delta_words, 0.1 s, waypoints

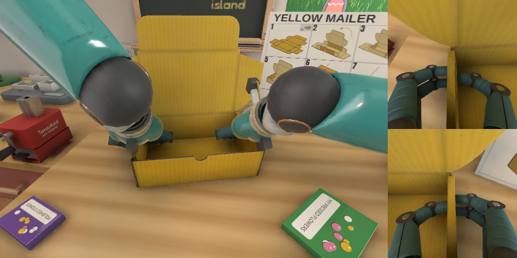R 106 246 369, -7 68 73, 99 -6 15, 4, tips 0 -13 129, 12 9 130, -12 7 129. L -114 246 344, -14 74 66, 99 12 8, 7, tips 0 15 127, 12 -10 128, -12 -8 127. Base. Head 0 32. Camera 267, 0 53 85, 100 0 0

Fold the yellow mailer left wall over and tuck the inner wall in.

R right 4 down 5 away 1 tipaway 0 close 4t500513491i500491497m500490494 L right 1 tipaway 0 close 7t500488495i500510496m500507498 B500500500 E502498
